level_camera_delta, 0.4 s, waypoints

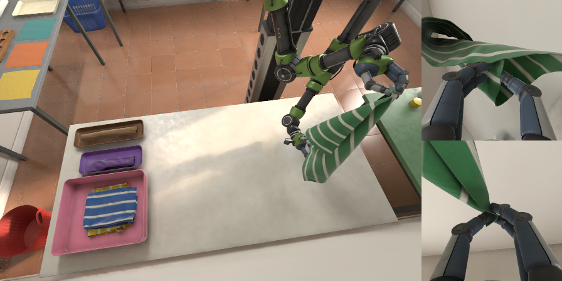R 470 417 346, -2 -18 -98, 95 -31 4, 0, tips 0 -3 146, 12 4 147, -12 6 147. L 464 865 365, 13 -63 -76, 10 77 -62, 13, tips 0 16 146, 12 -14 147, -12 -15 146. Base. Camera 1057, -1 90 44, 100 1 0

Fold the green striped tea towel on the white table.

R500500500t500519489i500485492m500484492 L500500500t500500500i500500500m500500500 B500500500
